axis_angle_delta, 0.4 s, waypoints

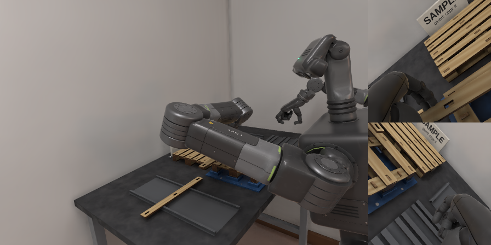R 346 -452 126, 0 0 -100, 96 29 0, 27, tips 16 18 107, 16 76 108, 6 44 74, -10 40 66, -22 39 59. L 463 -2 107, -1 0 -100, -100 -1 1, 21, tips 15 -30 124, 23 -65 125, 6 -65 125, -10 -43 56, -22 -42 51. Base. Camera -46 737 502, 65 -71 -27, -75 -66 -8

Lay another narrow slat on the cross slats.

right position: 0.0 0.0 0.0; rotation: 0.37 -0.91 0.20 0.1; gripper: 2.7; thumb: 0.0 0.0 0.0; index: 0.0 0.0 0.0; middle: 0.0 0.0 0.0; ring: 0.0 0.0 0.0; little: 0.0 -0.1 0.0
left position: -0.5 -10.1 0.6; rotation: -0.86 -0.46 -0.23 0.3; gripper: 0.6; thumb: 0.1 -1.1 -0.3; index: 0.0 0.6 -0.1; middle: 0.0 0.5 -0.2; ring: 0.0 0.0 0.0; little: 0.0 0.0 0.0
base: 0.0 0.0 0.0
